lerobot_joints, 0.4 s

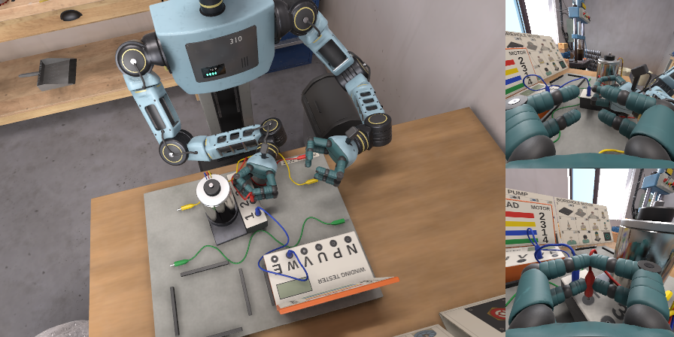R joints 34 1 -69 96 -64 -109 158, 508 -57 113, 82 -58 4, -58 -81 9, 0, tips 19 -5 109, 19 6 108, -19 11 107, -19 -11 107. L joints 21 38 -14 104 120 -60 28, 501 100 162, 21 -98 -1, -98 -21 4, 23, tips 19 20 110, 19 -20 109, -19 -20 109, -19 19 109. Torso joints 598. Base. Camera 818 -99 848, -47 9 -88, 31 95 -7
{"right_j1.pos": 34.4, "right_j2.pos": 1.1, "right_j3.pos": -68.8, "right_j4.pos": 95.7, "right_j5.pos": -64.5, "right_j6.pos": -108.7, "right_j7.pos": 157.6, "right_grip.pos": 0, "right_thumb_x.pos": 18.6, "right_thumb_y.pos": -5.3, "right_thumb_z.pos": 108.7, "right_index_x.pos": 18.6, "right_index_y.pos": 6.3, "right_index_z.pos": 108.1, "right_middle_x.pos": -18.6, "right_middle_y.pos": 10.5, "right_middle_z.pos": 107.3, "right_ring_x.pos": -18.6, "right_ring_y.pos": -11.3, "right_ring_z.pos": 107.2, "left_j1.pos": 20.9, "left_j2.pos": 37.8, "left_j3.pos": -14.0, "left_j4.pos": 103.5, "left_j5.pos": 119.6, "left_j6.pos": -59.7, "left_j7.pos": 28.3, "left_grip.pos": 21, "left_thumb_x.pos": 18.6, "left_thumb_y.pos": 19.7, "left_thumb_z.pos": 109.6, "left_index_x.pos": 18.6, "left_index_y.pos": -19.5, "left_index_z.pos": 109.2, "left_middle_x.pos": -18.6, "left_middle_y.pos": -19.6, "left_middle_z.pos": 109.1, "left_ring_x.pos": -18.6, "left_ring_y.pos": 19.1, "left_ring_z.pos": 109.4, "t1.pos": 597.9, "forward.pos": 0.0, "left.pos": 0.0, "turn_left.pos": 0.0}

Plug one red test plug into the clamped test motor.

{"right_j1.pos": 30.2, "right_j2.pos": 0.3, "right_j3.pos": -66.6, "right_j4.pos": 93.4, "right_j5.pos": -67.7, "right_j6.pos": -105.1, "right_j7.pos": 159.6, "right_grip.pos": 0, "right_thumb_x.pos": 18.6, "right_thumb_y.pos": 6.6, "right_thumb_z.pos": 97.6, "right_index_x.pos": 18.6, "right_index_y.pos": -10.4, "right_index_z.pos": 92.5, "right_middle_x.pos": -18.6, "right_middle_y.pos": -5.3, "right_middle_z.pos": 94.3, "right_ring_x.pos": -18.6, "right_ring_y.pos": 4.5, "right_ring_z.pos": 94.3, "left_j1.pos": 21.1, "left_j2.pos": 37.6, "left_j3.pos": -14.2, "left_j4.pos": 103.1, "left_j5.pos": 119.6, "left_j6.pos": -59.9, "left_j7.pos": 28.1, "left_grip.pos": 21, "left_thumb_x.pos": 18.6, "left_thumb_y.pos": 19.7, "left_thumb_z.pos": 109.5, "left_index_x.pos": 18.6, "left_index_y.pos": -19.6, "left_index_z.pos": 109.1, "left_middle_x.pos": -18.6, "left_middle_y.pos": -19.7, "left_middle_z.pos": 109.1, "left_ring_x.pos": -18.6, "left_ring_y.pos": 18.3, "left_ring_z.pos": 109.3, "t1.pos": 598.1, "forward.pos": -0.1, "left.pos": 0.0, "turn_left.pos": 0.0}
